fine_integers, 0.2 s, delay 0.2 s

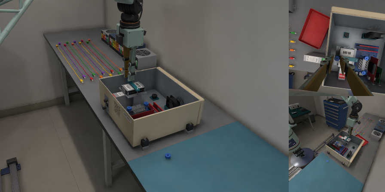R 775 556 970, 1 1 -100, 0 -100 -1, 28. Base. Camera 283 -414 1512, 44 73 -52, 87 -49 5
77456,55635,96986,-31342,76,-78,2775,0,0,0

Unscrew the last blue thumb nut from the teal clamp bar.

77444,55610,96871,-29668,10163,-35,2779,1,-2,1
